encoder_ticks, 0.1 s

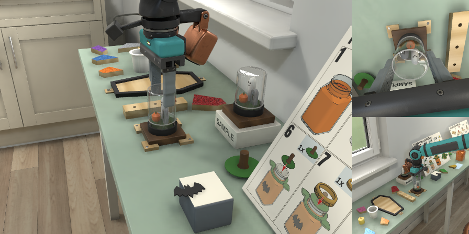R joints 10 3 105 -1 72 18, 668 -111 96, -1 -1 -100, 47 88 -1, 57. Camera 170 -530 392, 70 54 -47, 61 -79 0
2163,2086,3241,2041,2865,2254,57

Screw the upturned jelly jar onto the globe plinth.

2165,2086,3245,2049,2863,2653,47
